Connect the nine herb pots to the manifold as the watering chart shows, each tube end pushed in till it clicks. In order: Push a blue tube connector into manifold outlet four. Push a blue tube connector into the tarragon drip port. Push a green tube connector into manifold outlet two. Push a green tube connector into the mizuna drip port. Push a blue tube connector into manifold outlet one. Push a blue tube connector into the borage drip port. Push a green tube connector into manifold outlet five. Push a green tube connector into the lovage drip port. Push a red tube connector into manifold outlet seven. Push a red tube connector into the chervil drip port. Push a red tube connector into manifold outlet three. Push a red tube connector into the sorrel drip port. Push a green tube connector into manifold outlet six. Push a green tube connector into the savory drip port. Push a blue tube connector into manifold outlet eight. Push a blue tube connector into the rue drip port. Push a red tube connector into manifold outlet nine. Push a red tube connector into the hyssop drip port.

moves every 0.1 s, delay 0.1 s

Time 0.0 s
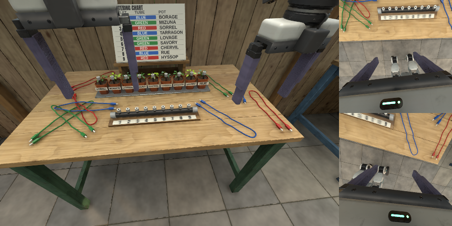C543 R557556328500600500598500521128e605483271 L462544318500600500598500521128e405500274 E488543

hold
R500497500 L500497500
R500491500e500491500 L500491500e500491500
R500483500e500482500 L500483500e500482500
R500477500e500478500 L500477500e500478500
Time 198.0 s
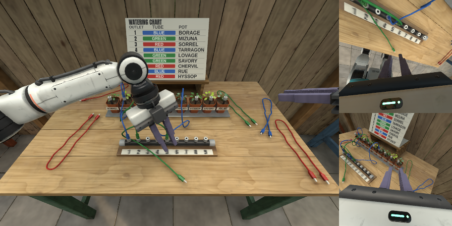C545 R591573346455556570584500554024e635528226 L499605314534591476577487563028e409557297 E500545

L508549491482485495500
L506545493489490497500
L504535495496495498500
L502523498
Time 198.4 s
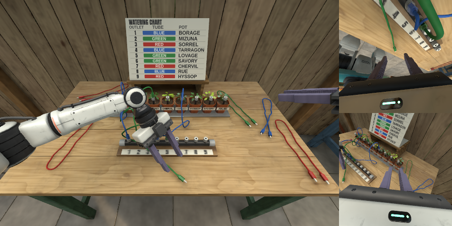C545 R591573346455556570584500554024e635528226 L502624310546581463563500578062e409568293 E500545

L501513499500500500500
L501505500
hold
hold
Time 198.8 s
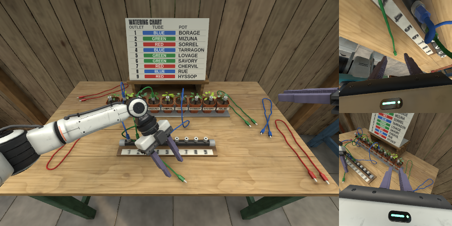C545 R591573346455556570584500554024e635528226 L503629310546581463562500578062e410570292 E500545

hold
L506504495501499500465
L512509490
L514514488500499500500
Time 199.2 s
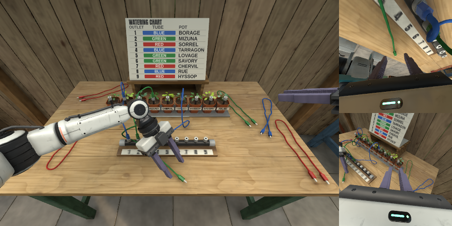C545 R591573346455556570584500554024e635528226 L506632307547581464562499579054e410571292 E500545

L513515490
L509516493500499500500
L506516496
L503513498
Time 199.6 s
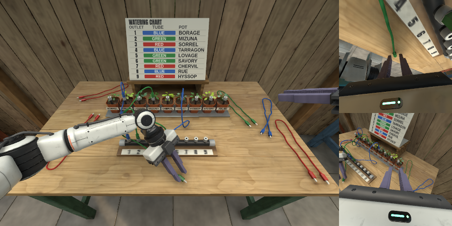C545 R591573346455556570584500554024e635528226 L510638305547581465561499579027e413575291 E500545

L501510499
L500505500
L500502500500500500473
hold
hold
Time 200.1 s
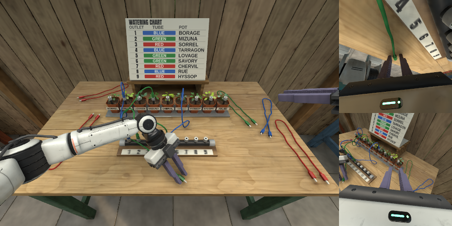C545 R591573346455556570584500554024e635528226 L510641304547581464561499579027e414576291 E500545

hold
hold
hold
L501500501
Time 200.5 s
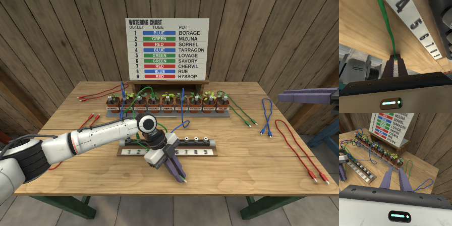C545 R591573346455556570584500554024e635528226 L510641304547581464561500579013e414576291 E500545

L501493500
L501482500
L499464501e493483507
L499449501e492476510
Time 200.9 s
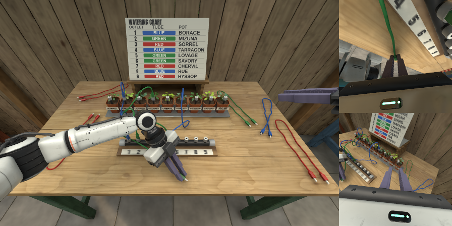C545 R591573346455556570584500554024e635528226 L510632304547581465561499580012e412572292 E500545

L497442504504502501500
L494440509510504502500
L490442517515505503500
L485447525519507504500
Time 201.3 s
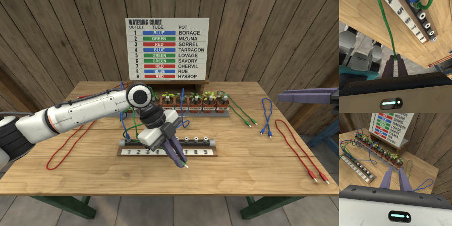C545 R591573346455556570584500554024e635528226 L506604310543588478565487575012e409558297 E500545

L480455534523509505500
L476463542525510506500
L473474548526510508500e492471501
L471482552527510509500e489475498
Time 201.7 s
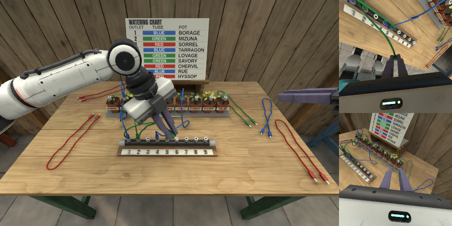C545 R591573346455556570584500554024e635528226 L497590326534594503576471558012e406544299 E500545

L470489553528511511500
L469493554529511513500
L469495554528511514500
L469495554527510514500
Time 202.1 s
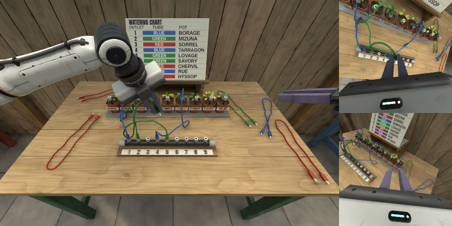C545 R591573346455556570584500554024e635528226 L484586350520590538590467530012e401539297 E500545

L468496555526509515500e491495495
L468496555525509516500
L468495556523508516500
L468497555520506515500
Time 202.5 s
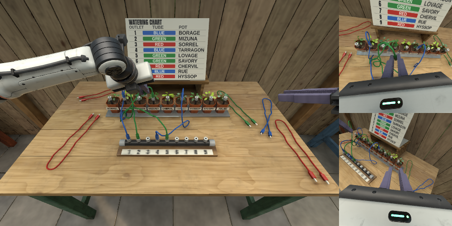C545 R591573346455556570584500554024e635528226 L470584374508574567598483507012e397538295 E500545

L470505552517504514500e499507499
L474514545514503511500e501509500
L484521528509502507500
L493524512505501503500
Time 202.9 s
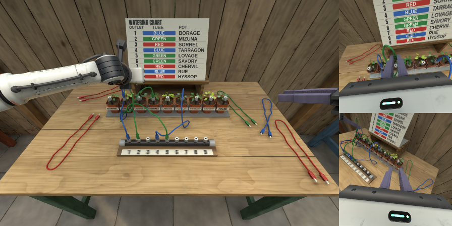C545 R591573346455556570584500554024e635528226 L458590393500559581600500500012e398542295 E500545

L499518504
L500510501
hold
hold
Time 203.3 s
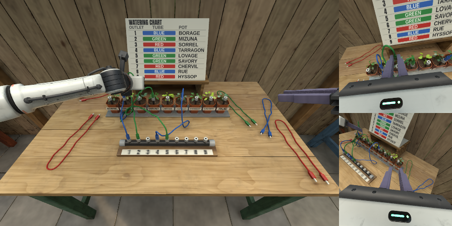C545 R591573346455556570584500554024e635528226 L458594394500558581600500500012e398545295 E500545

hold
L500501484
L500504468
L499509466e485502490
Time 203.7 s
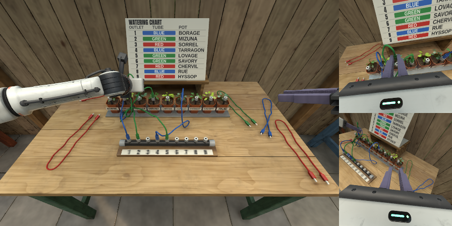C545 R591573346455556570584500554024e635528226 L458594387500558581600500500012e395546292 E500545

L499515474
L500521486
L500524495
L500520500
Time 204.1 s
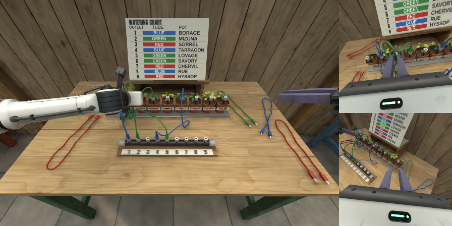C545 R591573346455556570584500554024e635528226 L458602380500558581600500500012e393549290 E500545

L500515501
L500508503
L500502508
L501500514
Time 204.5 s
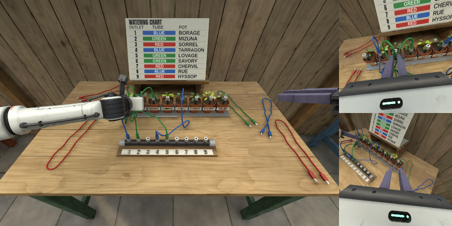C545 R591573346455556570584500554024e635528226 L458606382500558581600500500012e394551291 E500545

L501500518
L500500519e508496506
L500499518
L500499516
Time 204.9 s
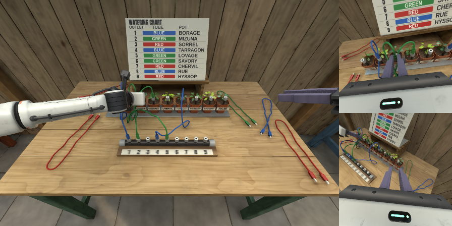C545 R591573346455556570584500554024e635528226 L458606390500558581600500500012e398551293 E500545

L500500513
L500500509
L499500505
L500502502
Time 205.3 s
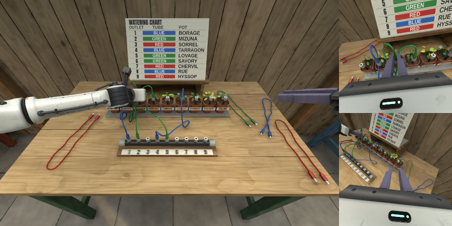C545 R591573346455556570584500554024e635528226 L458606394500558581600500500012e400551295 E500545

L500505501
L500508500
L500510500
L500513500
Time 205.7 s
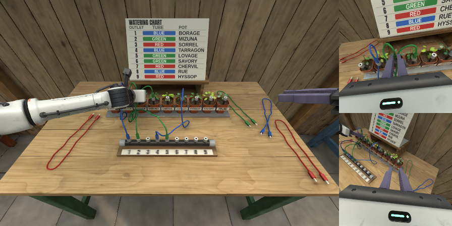C545 R591573346455556570584500554024e635528226 L458608394500558582600500500012e400552295 E500545

L500514500
L500515500
L500517500
hold
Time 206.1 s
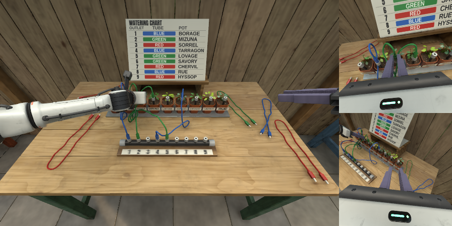C545 R591573347455556570584499554024e635528226 L458609395500556583600500500012e400554295 E500545

hold
L500512500
L500508500
L500507500
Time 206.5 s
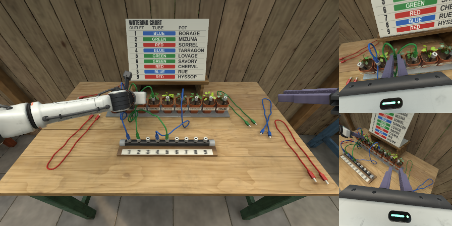C545 R591573346455556570584500554024e635528226 L458609394500557582600500500012e400553294 E500545

hold
hold
L501503501
L501500501498500500514
L501500501499500500508
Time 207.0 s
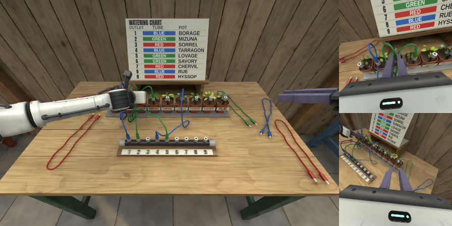C545 R591573346455556570584500554024e635528226 L458609394500558581600500500012e400553295 E500545

hold
hold
hold
hold
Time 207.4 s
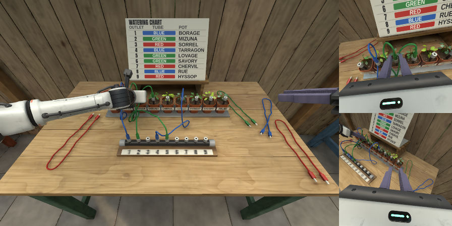C545 R591573346455556570584500554024e635528226 L459609394500559581600500500020e400553295 E500545

L499499500
L499496500e499494501
L500494500
hold
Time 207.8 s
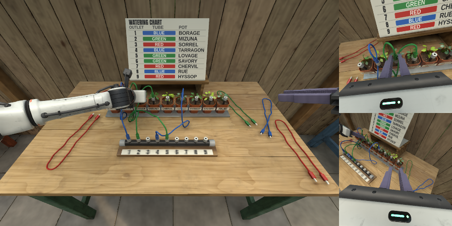C545 R591573346455556570584500554024e635528226 L458607394500558581600500500020e400551295 E500545

L500499500
L500500500500500500480
hold
hold
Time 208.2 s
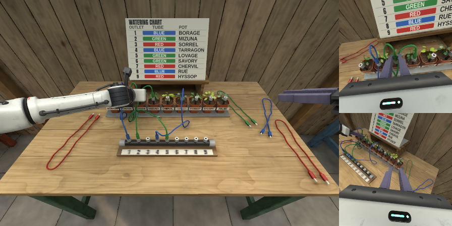C545 R591573346455556570584500554024e635528226 L458607394500558581600500500012e400551295 E500545

hold
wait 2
L500503500
L500505501
L500508501
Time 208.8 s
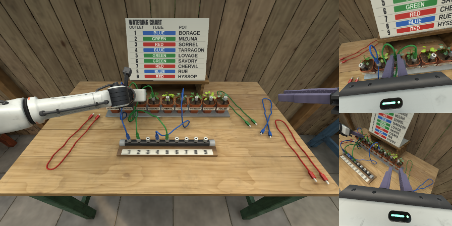C545 R591573346455556570584500554024e635528226 L458607394500558581600500500012e400551295 E500545

L500511501
L500512501
L500512501
hold
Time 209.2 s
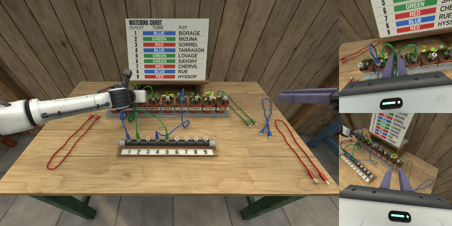C545 R591573347455556570584500554024e635528226 L458608394500557582600500500012e400552295 E500545

L500511501
L500507501
L500503500
hold
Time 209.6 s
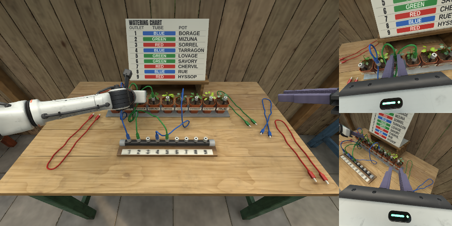C545 R591573346455556570584500554024e635528226 L458608394500557582600500500012e400552295 E500545

hold
hold
hold
L500501500500500500500
hold
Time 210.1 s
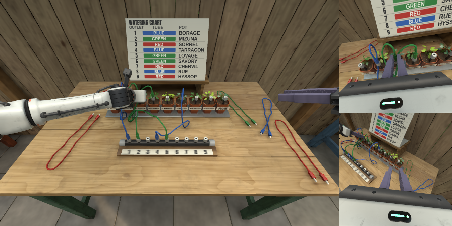C545 R591573346455556570584500554024e635528226 L458608394500558582600500500012e400552295 E500545

hold
hold
L500501500499500500514
L500501500499500500512
L500501500500500500500
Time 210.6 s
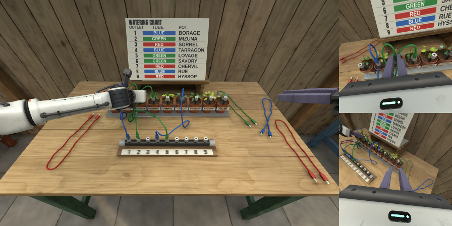C545 R591573346455556570584500554024e635528226 L458608394500558582600500500012e400552295 E500545

hold
hold
L500499501
hold
L500497496499500500500
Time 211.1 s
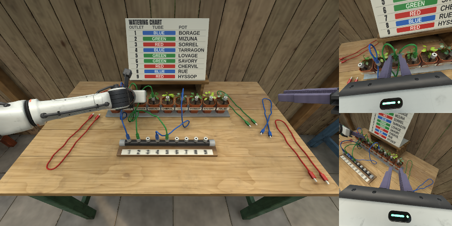C545 R591573346455556570584500554024e635528226 L458608394500558582600500500023e400552294 E500545

L500494491
L500490486
L500485483
L500477484
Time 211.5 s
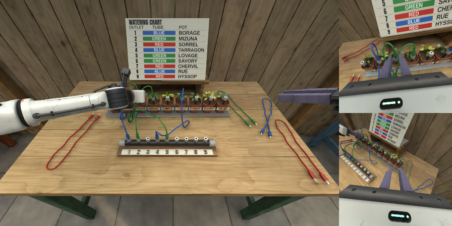C545 R591573346455556570584500554024e635528226 L458604388500558581600500500024e397550293 E500545

L499469486
L500460489e490478497
L500453493e493472499
L498451495499504504500
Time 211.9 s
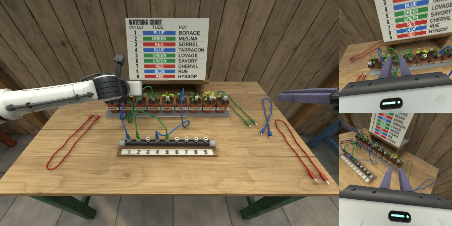C545 R591572346455556570584500554024e635528226 L458583383501558581600501499024e393541292 E500545

L493453496499508510500
L487462496499514518500
L483473495499520526500
L479483495499524530500
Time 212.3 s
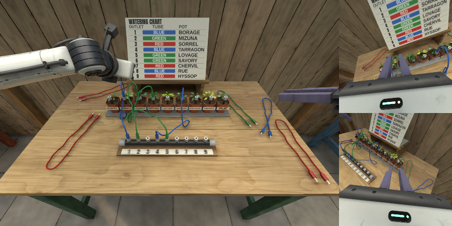C545 R591572346455556570584500554024e635528226 L453569381502560580594525479024e388530288 E500545

L476491496499525531500e482483482
L474498496499525530500e484485482
L473503495499525530500e483492481
L472508495499526530500e484496481
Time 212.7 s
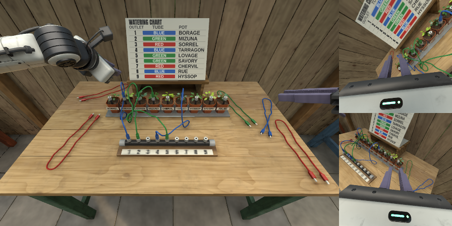C545 R591573346455556570584500554024e635528226 L442568379504562578559562448024e380525280 E500545

L472511496499526530500
L472514496500526530500
L471517496501526529500
L471520496501526529500
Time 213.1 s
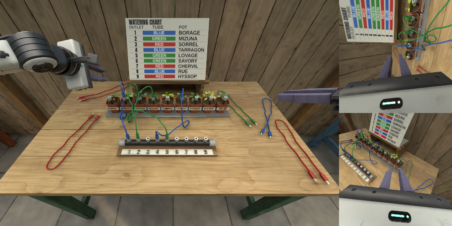C545 R591573346455556570584500554024e635528226 L430574377506564576504576435024e374525271 E500545

L471522496500527529500
L472524497501527528500
L472526497501527528500
L473529497501527528500e495502491
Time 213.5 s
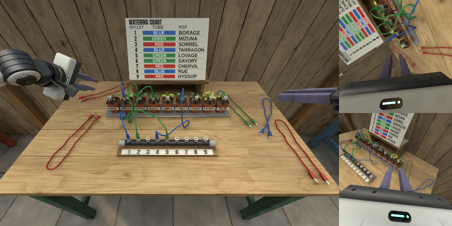C545 R591573346455556570584500554024e635528226 L417585375509567574447566447024e369527265 E500545

L474531498502527527500e495502491
L475533499502527527500e497504495
L476536499502526527538e498506497
L479539500502526526500e499512500
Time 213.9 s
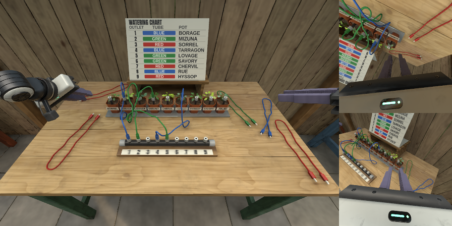C545 R591573346455556570584500554024e635528226 L406599375510569572410537478024e368529262 E500545

L480543501502526525500e501513504
L483545503502524522500e504514510
L488547505502521519500e506515514
L493541504502513512500
